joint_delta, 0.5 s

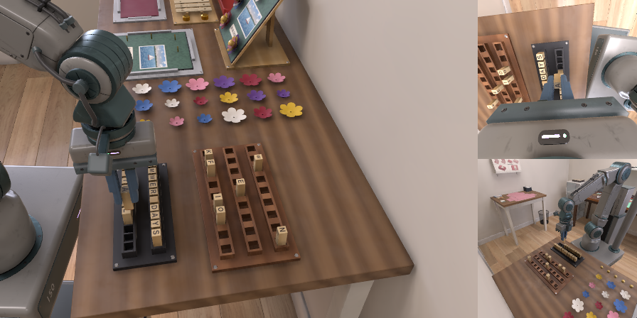R joints 19 -14 11 133 4 60 -111, 331 -26 104, 1 0 -100, -98 -19 -1, 13. Torso joints 316. Camera 495 -490 611, 1 73 -68, 100 1 3

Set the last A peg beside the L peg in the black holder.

R500529492557491416495487
